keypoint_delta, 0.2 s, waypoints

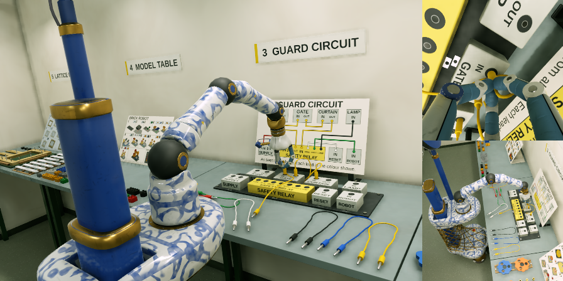R 256 492 1427, 11 98 14, 60 -18 78, 0, tips 0 -6 144, 9 4 144, -9 4 144. Base. Camera 1322, -3 24 97, 99 12 0

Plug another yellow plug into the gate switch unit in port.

R499509501501500500496502493t500505498i489495495m511495495
